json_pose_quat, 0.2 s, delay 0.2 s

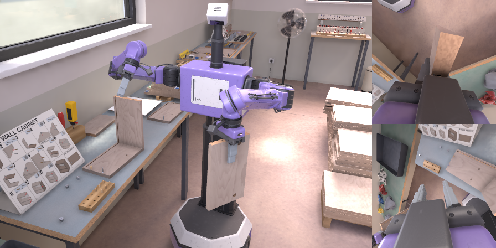R 472 -278 1175, 60 -4 -80, -65 -61 -45, 44. L 633 285 1089, -1 0 -100, 53 85 0, 22. Base. Camera 1572 585 1663, -81 -40 -42, -45 89 1
{"right": {"position": [0.472, -0.278, 1.175], "rotation": [0.119, -0.850, 0.423, -0.291], "gripper": 0.044}, "left": {"position": [0.633, 0.285, 1.089], "rotation": [0.003, -0.274, -0.962, 0.001], "gripper": 0.022}, "base": [0.000, 0.000, 0.000]}

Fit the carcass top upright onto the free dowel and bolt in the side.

{"right": {"position": [0.470, -0.281, 1.176], "rotation": [0.120, -0.850, 0.423, -0.291]}, "left": {"position": [0.631, 0.283, 1.092], "rotation": [0.002, -0.274, -0.962, 0.000], "gripper": 0.000}, "base": [0.000, 0.000, -0.173]}
